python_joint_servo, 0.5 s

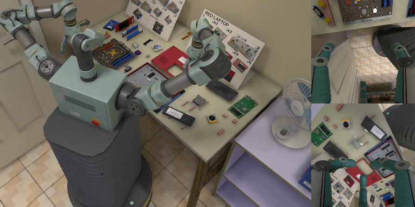R joints -14 134 19 115 -76 87 97, 377 -346 1068, 0 0 -100, 0 100 0, 37, tips 0 -29 135, 22 13 132, -22 13 132. L joints 115 68 -97 130 -113 118 -68, 348 315 988, 0 0 -100, 0 -100 0, 142, tips 0 82 147, 71 -41 147, -71 -41 147. Torso joints 298. Base. Camera -662 -587 2136, 57 24 -79, 40 -91 1
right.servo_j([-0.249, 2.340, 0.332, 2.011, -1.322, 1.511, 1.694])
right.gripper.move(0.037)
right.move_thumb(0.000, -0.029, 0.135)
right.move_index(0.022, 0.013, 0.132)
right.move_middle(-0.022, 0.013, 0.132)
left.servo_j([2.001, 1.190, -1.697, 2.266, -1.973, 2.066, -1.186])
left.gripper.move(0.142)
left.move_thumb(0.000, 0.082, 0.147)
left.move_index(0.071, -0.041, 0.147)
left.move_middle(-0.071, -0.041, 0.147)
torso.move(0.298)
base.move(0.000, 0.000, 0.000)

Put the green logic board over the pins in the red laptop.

right.servo_j([-0.243, 2.339, 0.329, 2.013, -1.323, 1.514, 1.693])
right.gripper.move(0.039)
right.move_thumb(0.000, -0.027, 0.133)
right.move_index(0.024, 0.013, 0.132)
right.move_middle(-0.024, 0.013, 0.132)
left.servo_j([2.004, 1.189, -1.696, 2.270, -1.971, 2.070, -1.183])
